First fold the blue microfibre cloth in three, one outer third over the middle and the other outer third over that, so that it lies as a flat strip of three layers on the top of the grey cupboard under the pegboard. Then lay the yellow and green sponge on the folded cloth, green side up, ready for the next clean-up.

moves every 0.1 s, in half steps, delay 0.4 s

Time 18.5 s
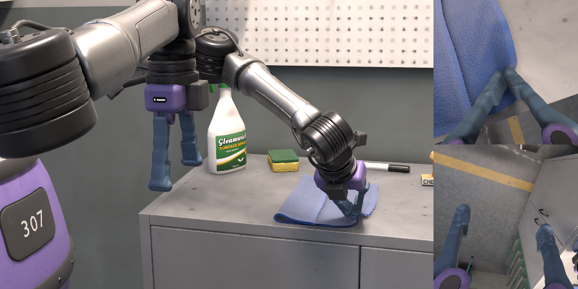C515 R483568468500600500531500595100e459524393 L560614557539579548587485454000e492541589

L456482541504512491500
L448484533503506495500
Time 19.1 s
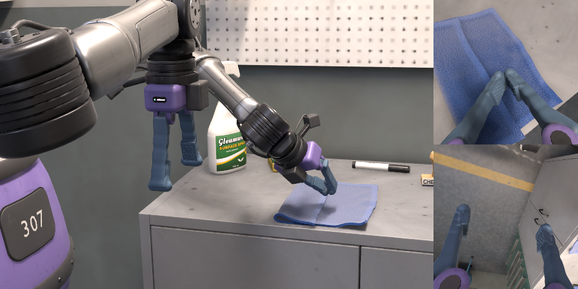C515 R483568469500600500531500595100e459524393 L549608570562568539573467440000e472541610

L442506471488470509500e525492486
L451512466490470511500e539494474
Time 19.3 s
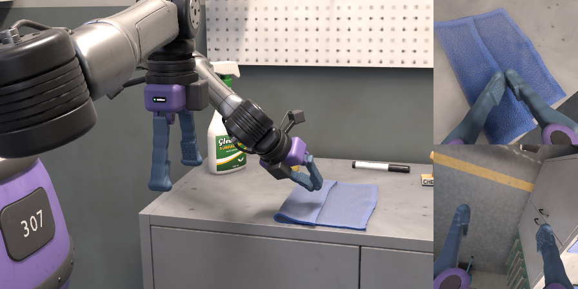C515 R483568469500600500531500595100e458524393 L542607571561569539575466444000e467542613

L461518466491476512500e539496474
L474520477494484512500
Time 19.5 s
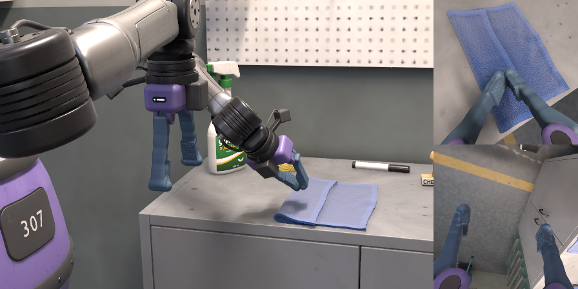C515 R483568468500600500531500595100e459524393 L534607569556572541580465452000e467542613

L488518491500494508500
L495514497501498504500
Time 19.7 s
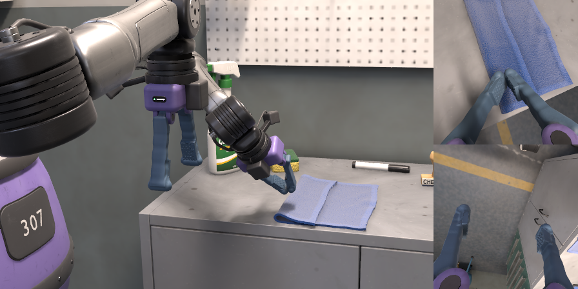C515 R483568469500600500531500595100e459524393 L529608566548576544587466463000e471541611

hold
hold
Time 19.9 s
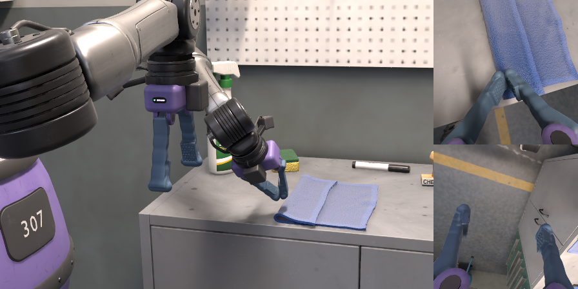C515 R483568468500600500531500595100e459524393 L526610563542579545590469470000e474541609

hold
L502492500500500500510
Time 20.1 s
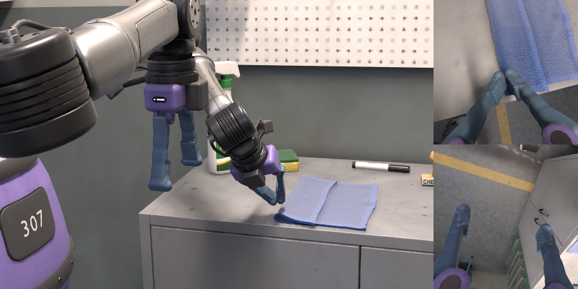C515 R483568469500600500531500595100e459524393 L525612563541579546591471470000e475541608

L506484499500500502522
L523478493502502508500
L544478488505504513524
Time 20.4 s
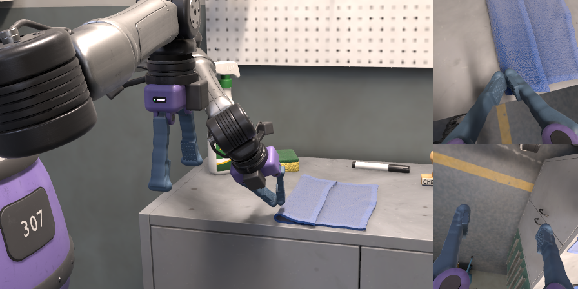C515 R483568468500600500531500595100e459524393 L525612563541579546591471470000e475541608

L569486480507504519500
L589496475507504523503
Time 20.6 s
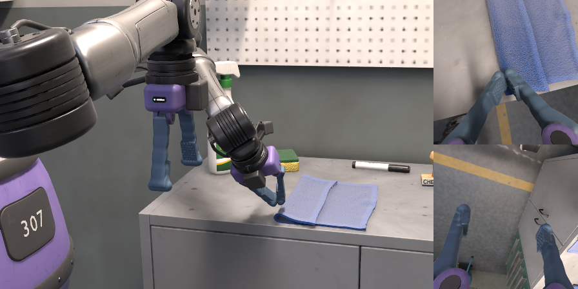C515 R483568468500600500531500595100e459524393 L525611562540579546591471470000e475541608

L594500472510504524500e568490420
L594500472510504526504e564490413
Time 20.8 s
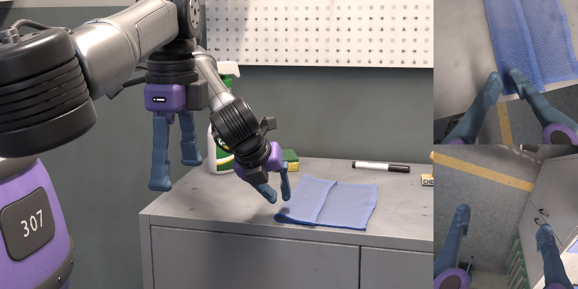C515 R483568469500600500531500595100e459524393 L529608561538580546592475469026e478540605

L592498472510506524500
L584500474507506523500
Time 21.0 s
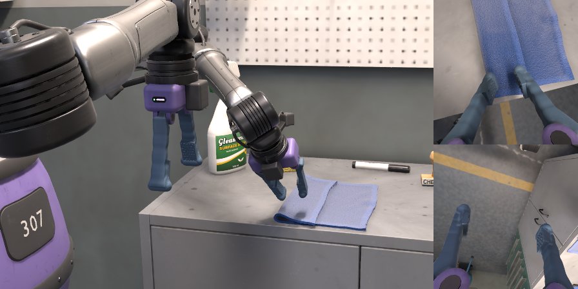C515 R483568469500600500531500595100e459524393 L537607559532582548593483467029e485539598

L561502481506504515500
L538500489504502509500
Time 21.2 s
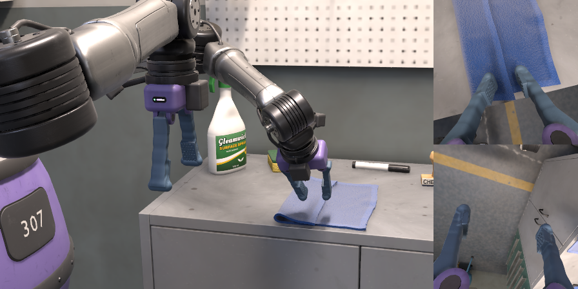C515 R483568469500600500531500595100e458524393 L548607556524582551594494466033e492538588

L518500498
hold
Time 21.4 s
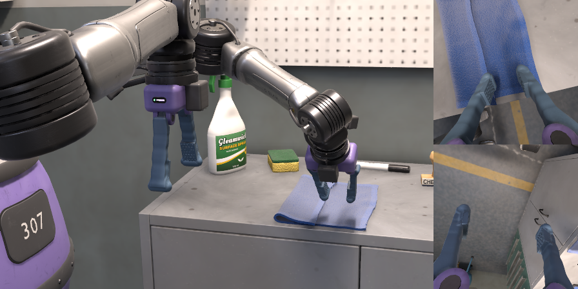C515 R483568468500600500531500595100e458524393 L558607553517583553593504464033e498538578

hold
L500500500
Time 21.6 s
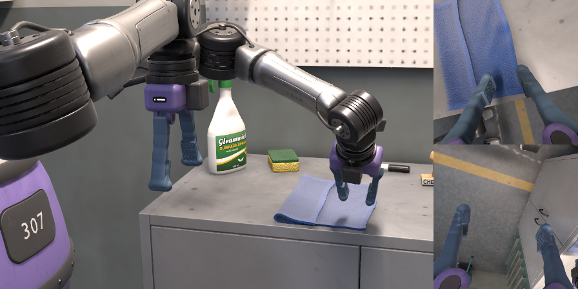C515 R483568468500600500531500595100e458524393 L564607551513583555592510463033e500539572

L500502500
L500516502
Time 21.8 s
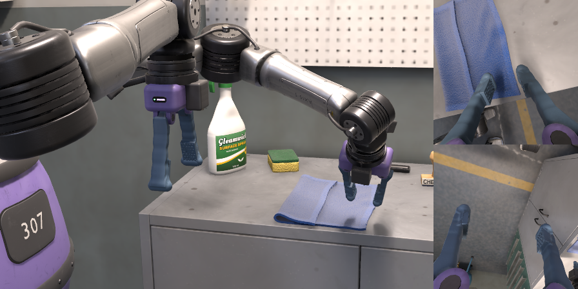C515 R483568468500600500531500595100e458524393 L565607551512582555592512463033e501539571

L501532506
L501542506
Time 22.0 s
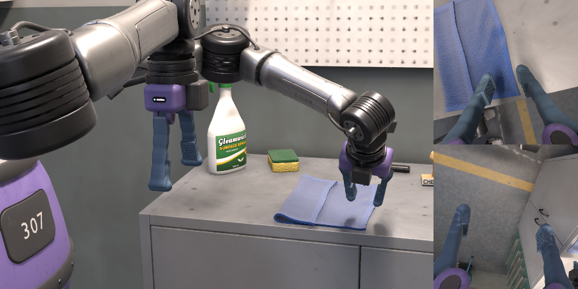C515 R483568468500600500531500595100e458524393 L565607551512582555592511463033e501539571

L499544506
L499534504
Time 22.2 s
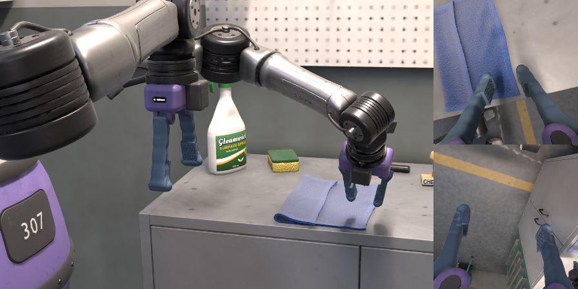C515 R483568468500600500531500595100e458524393 L565608551512582555592511463033e501540571

L500522502500502500494
L498510500
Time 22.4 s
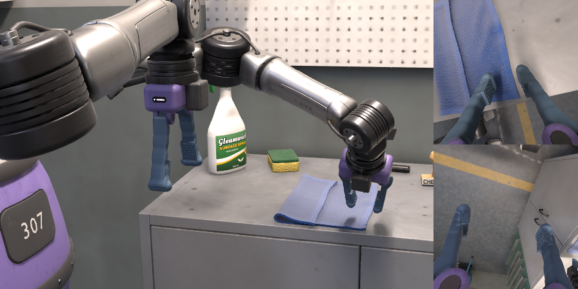C515 R483568469500600500531500595100e458524393 L565613552512582555592511463033e501542571

L494506501500500500488
L490508502
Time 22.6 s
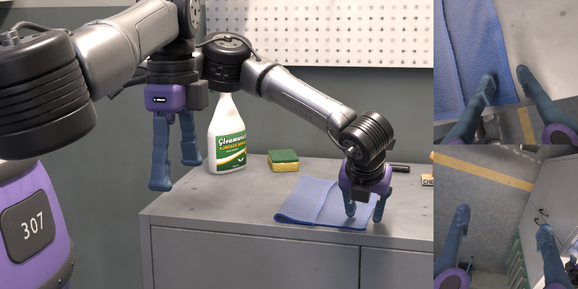C515 R483568469500600500531500595100e458524393 L565617552512582555592511463033e501544570

L491506506500500502490
L489506507500500502490
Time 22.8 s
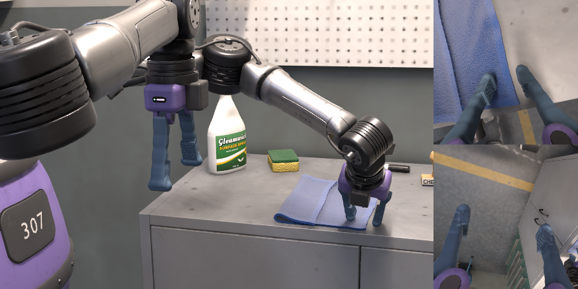C515 R483568468500600500531500595100e458524393 L565618552513582555592511462033e501545571

L491506506500500500497
L491506506
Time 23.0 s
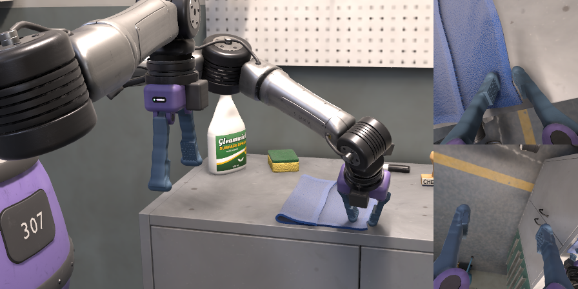C515 R483568468500600500531500595100e458524393 L565618552513582555592510462021e501545571

L491506506500500502495
L493506506
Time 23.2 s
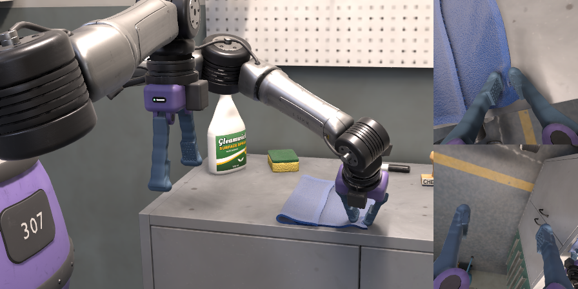C515 R483568468500600500531500595100e458524393 L564618553513582555592511462011e500545572

L493506506
hold
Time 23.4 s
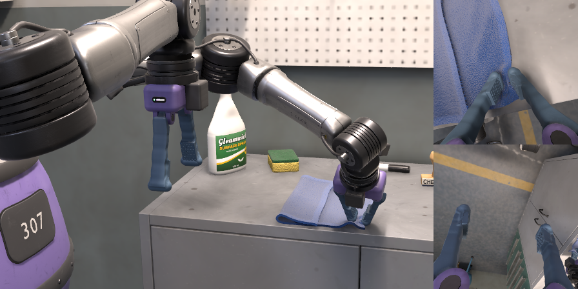C515 R483568468500600500531500595100e458524393 L563618553513582555592511462005e500545573

hold
hold
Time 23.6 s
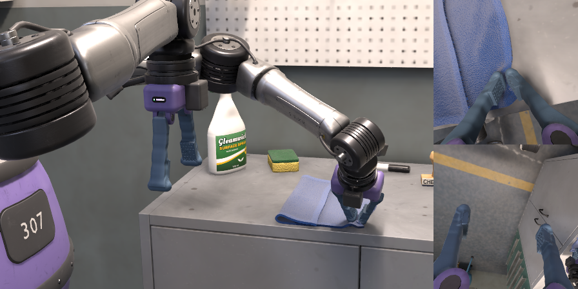C515 R483568468500600500531500595100e458524393 L562619554513582555592511462003e500544574

L497500505498502492500
L496494509494506483500
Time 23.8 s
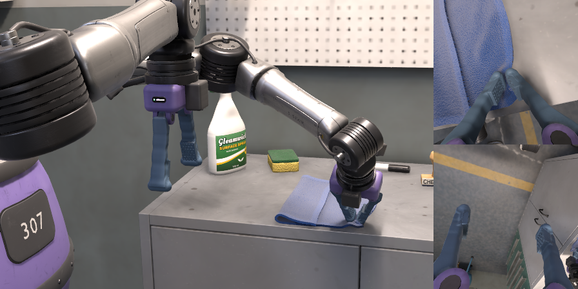C515 R483568468500600500531500595100e458524393 L561619554513582555592511462003e500544574

L497486515491510471500
L496478519491512463500
L492476527491514463500e456482574
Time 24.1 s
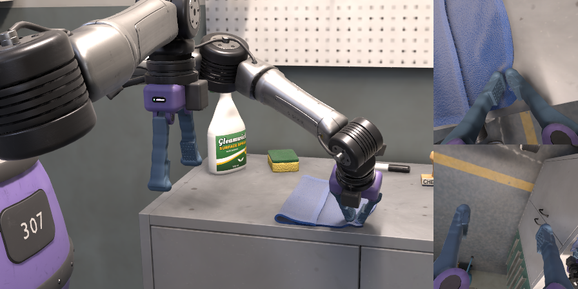C515 R483568468500600500531500595100e458525393 L561618554513582555592510462003e499544576

L487478534494518466500
L482480539497520470500
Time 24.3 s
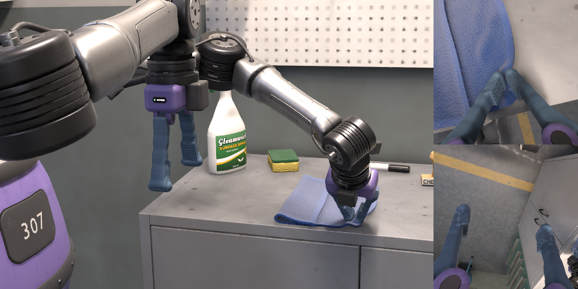C515 R483568468500600500531500595100e458525393 L561618555522582552591502459003e496543582

L477482542498518474500
L469480544500514482500
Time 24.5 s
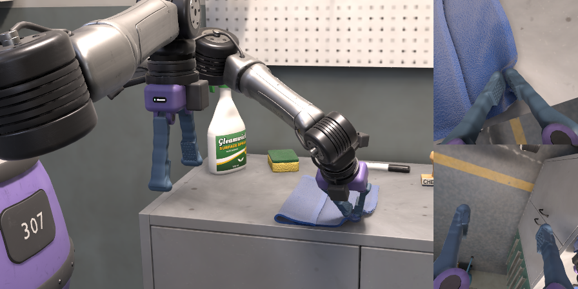C515 R483568468500600500531500595100e458524393 L560615558536580548588487455002e491541590

L459480543504512489500
L448484533
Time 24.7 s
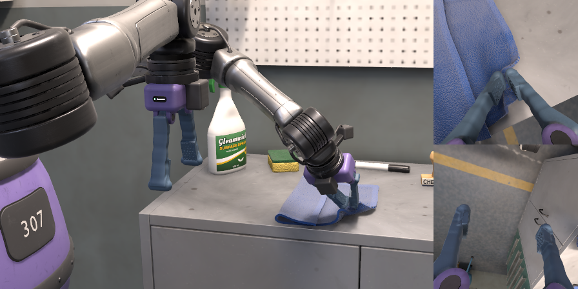C515 R483568468500600500531500595100e459524393 L559613562549575544583475449002e485540598

L441488520500498500500
L438492506494488501500
